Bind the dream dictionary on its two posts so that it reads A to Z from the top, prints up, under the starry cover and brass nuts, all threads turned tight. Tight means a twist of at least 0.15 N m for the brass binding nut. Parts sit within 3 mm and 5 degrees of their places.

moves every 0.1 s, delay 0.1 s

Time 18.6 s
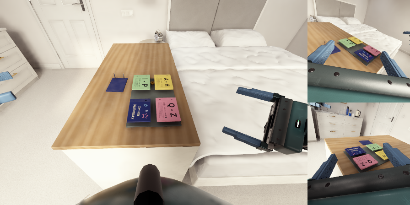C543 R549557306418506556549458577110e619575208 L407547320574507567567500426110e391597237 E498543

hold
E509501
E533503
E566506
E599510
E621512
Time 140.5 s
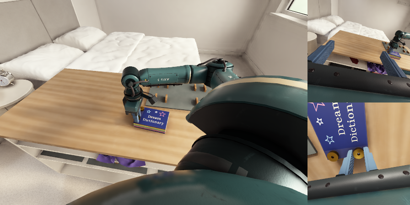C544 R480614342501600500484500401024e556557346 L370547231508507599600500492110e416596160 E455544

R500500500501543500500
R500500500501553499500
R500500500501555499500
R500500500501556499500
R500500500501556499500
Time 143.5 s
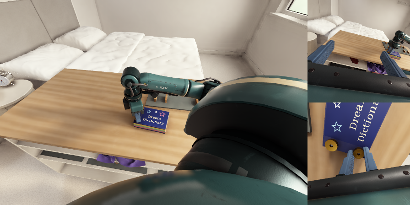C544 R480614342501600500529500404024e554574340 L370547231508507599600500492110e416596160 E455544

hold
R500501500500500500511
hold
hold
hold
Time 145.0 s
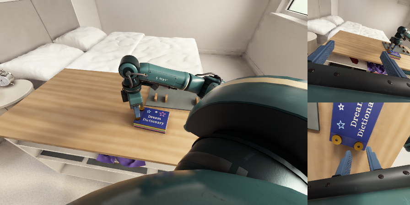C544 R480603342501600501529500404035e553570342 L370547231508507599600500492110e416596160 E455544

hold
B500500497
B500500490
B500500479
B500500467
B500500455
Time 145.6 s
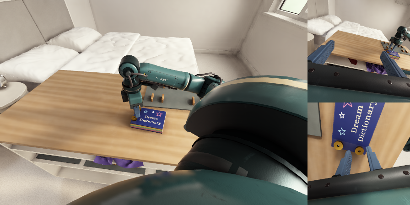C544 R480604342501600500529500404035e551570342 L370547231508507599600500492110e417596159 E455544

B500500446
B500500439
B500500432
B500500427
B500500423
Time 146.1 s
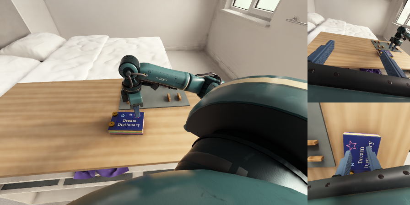C544 R480604342500600500529500404035e549570343 L370547231508507599600500492110e418596158 E455544

B500500422
B500500422
B500500424
B500500428
B500500433
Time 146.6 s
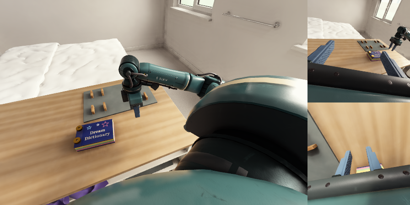C544 R480604342500600500529500404035e549570343 L370547231508507599600500492110e418596158 E455544

B500500440
B500500449
B500500459
B500500469
B500500480
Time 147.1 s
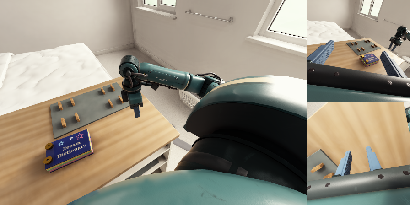C544 R480604342500600500529500404035e551570342 L370547231508507599600500492110e417596159 E455544

B500500491
hold
hold
hold
hold
E507501
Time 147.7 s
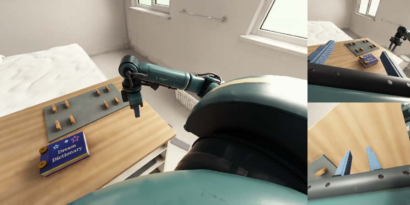C544 R480604342501600500529500404035e553570342 L370547231508507599600500492110e416596160 E455544

E528504
E559507
E593511
E618514
E631516
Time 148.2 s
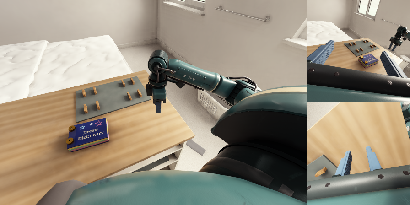C546 R510603344501600500502500400035e581570324 L375546266534507594594500466110e401596185 E470546

E627515
E607513
E574509
hold
hold
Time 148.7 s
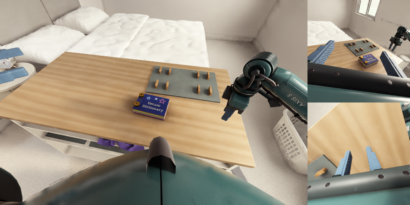C550 R571601320501600500447500415035e619568265 L416545329580507560560500420110e392594248 E504550

hold
hold
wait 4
R500499500500498500500 L501501500499500500460
R499491500500491500500e504489503 L506504501492501499460
R497484501501481501500e508477505 L513509502484501498460
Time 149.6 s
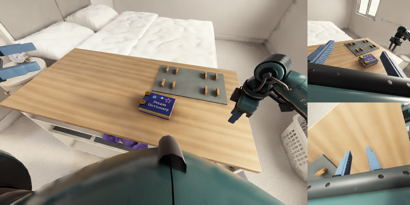C550 R574601317501600500445500417035e620568261 L419545332582507557557500418109e393594252 E506550

R488485505505469504500e507479504 L522515504474500497460
R478491508509460508500 L529520504467500497464
R469499511513456510500 L532523505464498499500
R463504513517456510500 L532524505463495501500
R461506513520457508500 L532524504463492502500
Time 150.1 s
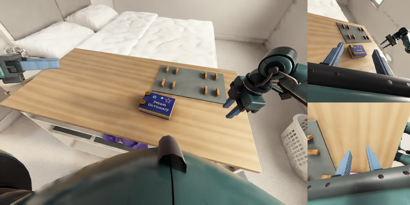C550 R566596320489599510501510401035e623562262 L432553334583530548556458429064e384585251 E506550

R461505513522458506500 L533523504464491504500
R463505513523460504500 L531522505466489505500e482458525
R465505513524463503500 L528522505469486506500e493470531
R465505512526465501500 L527521504471484507500e505486538
R465505512529465500500 L528521505472482508500e518500546
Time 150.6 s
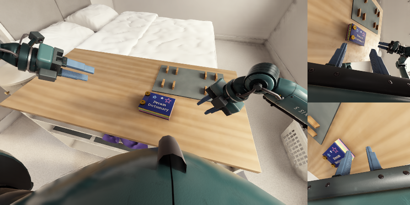C550 R545598327464588530565547440035e620567262 L449566337571563531570431479055e374566262 E506550

R464504513532465498500 L530521506472479510500
R463505513534466496500 L531521506473477511500
R462504513536468495500 L531522505475475513500
R462504513538470494500 L531522505477473514500
R466505512539473491500 L531521505480472515500e540495542
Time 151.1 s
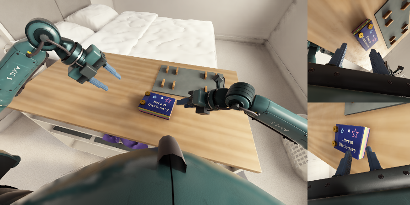C550 R527600333445570546582555514035e616574262 L463577339550585517578447535055e389567288 E506550

R471507510539475489500 L530521505483471516500e536481539
R480510507533479488500 L529521505486469517500e534471536
R490513504523485487500 L528521505488469518500e537469533
R496511501513492491500 L523524505491467516500e537484524
R499506500505497496500 L517529504495465511500e530504512
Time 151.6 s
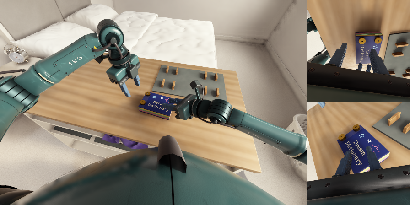C550 R511604338432547556566506575035e612578264 L481590342512599503549492587055e410557309 E506550

L510529501498468506500e517512503
L505524500499474502500
R500500500500500500500 L502515500500484500500
hold
L500501500
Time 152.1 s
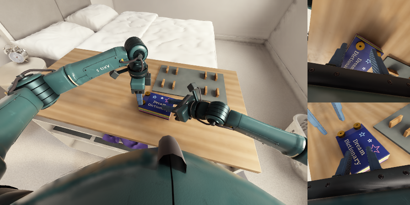C550 R511606338432547557564500577035e612578264 L486603343499600500500500600055e420561311 E506550

hold
L500500500500500500483
R499502500 L500502501500498500500
R498506500 L501505502500496500500
R497507500 L502508502500493500500
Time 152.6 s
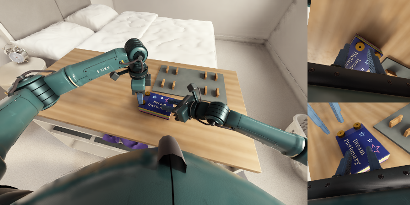C550 R510606338432547557564500577035e611579264 L486604343500600500498500600038e420561311 E506550

R498506500 L503510503500491500500
R498506500 L502512503500492500500
R498506500 L501513502
R498504500 L501512501500498500500
L500511500
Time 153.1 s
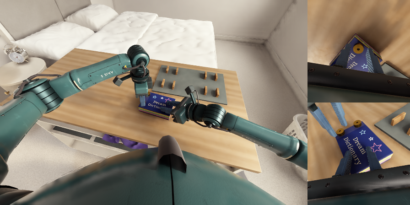C550 R509609338432546557564500577035e610581264 L487610344500600500486500599038e421564311 E506550

L500508500
hold
hold
L500500500500501499492
hold
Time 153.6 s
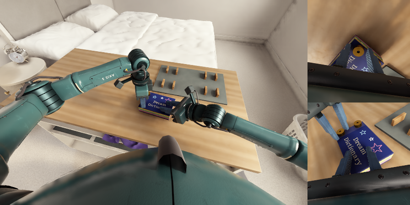C550 R509609338432546557564500577035e610581264 L487612344500600500486500599038e421565310 E506550

L500500500500500500500
L500500500500499500492
hold
L500500501500500500492
hold
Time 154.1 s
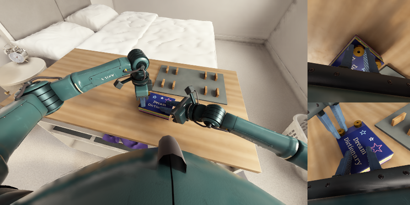C550 R509609338432546557564500577035e610581264 L487612344500600500486500599024e421565310 E506550

hold
hold
L500500501500514500500
L500500501500535500500
L500500501500548500500
L499500500500551500500
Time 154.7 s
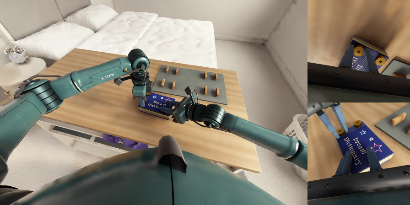C550 R509609338432546557564500577035e610581264 L487612344500600500520500598023e421564311 E506550

L499500500500552500500
L500500500500552500500
L500500500500552500500
L500500501500552500500
L500500500500552500500
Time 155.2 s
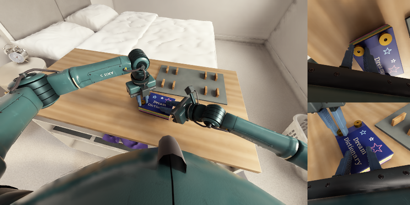C550 R509609338432546557564500577035e610581264 L487612344500600500592500539023e420560312 E506550

L500500500500552500500
L500500500500552500500
L500500500500552499500
L500500500500552499500
L500500500500552500500
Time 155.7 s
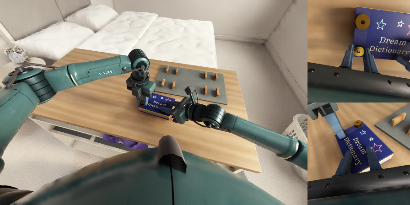C550 R509609338432546557564500577035e610581264 L487613344500600500584500446023e419556313 E506550

L500500500500552500500
L500500500500552500500
L500500500500552500500
L500500500500552500500
L500500500500552500500
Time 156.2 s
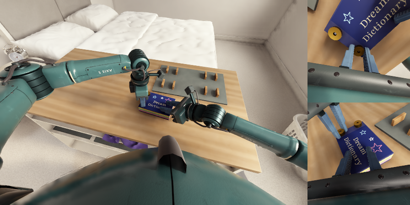C550 R509609338432546557564499577035e610581264 L487613344500600500503500400023e419553314 E506550

L500500500500553500500
L500500500499553500500
L500500500499552500500
L500500500500538500500
L500500500500518500500
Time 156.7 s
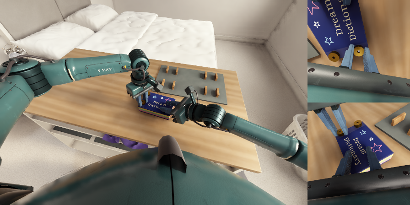C550 R509609338432546557564499577035e610581264 L487613344500600500420500440023e419551314 E506550

hold
hold
L500500500500522500500
L500500500500544500500
L500500500500552500500
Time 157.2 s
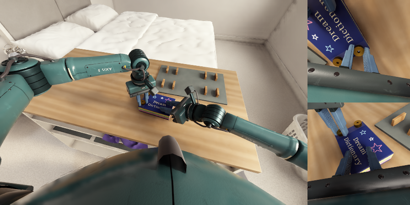C550 R509609338432546557564499577035e610581264 L487613344500600500406500467023e419550314 E506550

L500500500500553500500
L500500500500554500500
L500500500500554500500
L500500500500553500500
L500500500500549500500
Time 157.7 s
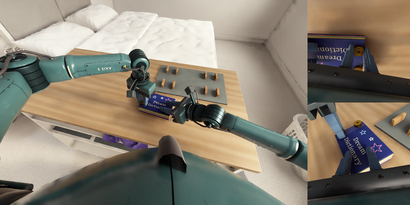C550 R509609338432546557564499577035e610581264 L487613344500600500420500561023e419548315 E506550

L500500500500531500500
L500500500499512500500
hold
hold
L500500500500500500512
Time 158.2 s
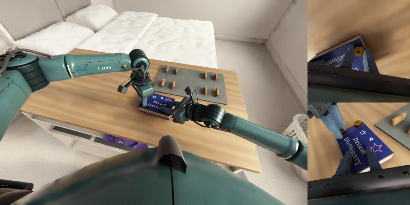C550 R509609338432546557564499577035e610581264 L487613344500600500448500586023e419547315 E506550

hold
hold
hold
L500500500500499500500
L500500500500494500500
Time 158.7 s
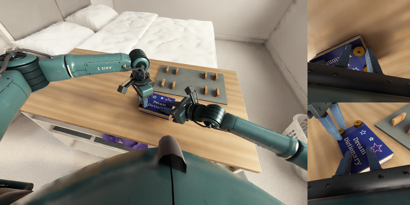C550 R509609338432546557564499577035e610581264 L487613344500600500448500585035e419547315 E506550

L500500500500487500500
L500501501500472500500
L500501501500458500500
L500500500500451500500
L500500500500450500500
